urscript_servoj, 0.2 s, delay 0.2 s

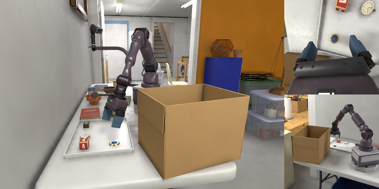R joints -21 48 -5 90 -22 27 -122, 501 119 122, 34 -12 -93, -36 -93 -1, 94. Camera 1015 652 424, -79 -56 -24, -58 81 0
servoj([-0.3706, 0.8358, -0.0818, 1.5784, -0.3792, 0.4638, -2.1322])
rq_move(0)

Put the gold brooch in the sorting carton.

servoj([-0.3803, 0.9443, -0.1031, 1.5762, -0.4076, 0.3618, -2.0968])
